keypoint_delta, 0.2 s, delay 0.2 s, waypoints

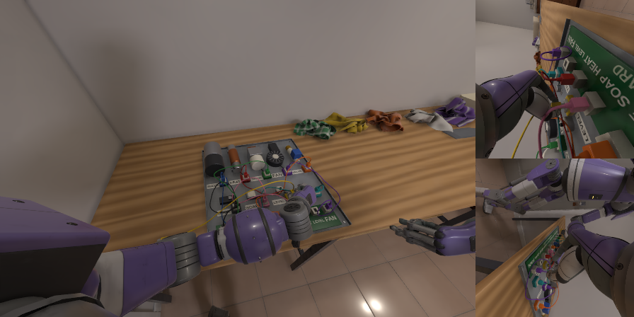R 442 433 168, -34 64 68, -90 -1 -44, 13, tips 15 27 125, 15 67 126, 6 43 74, -10 40 66. L 209 525 325, -19 68 71, -95 7 -32, 1, tips 12 -37 124, 17 -60 126, 6 -45 63, -10 -43 56. Base. Head 18 46. Camera 1414, 0 72 70, 100 0 0

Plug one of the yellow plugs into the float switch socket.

R501500501494501497502501501t500499500i500500500m500501499r500500500 L497507501503501500494502497t504485494i502517494m500501501r500500501 B500500500 E499500
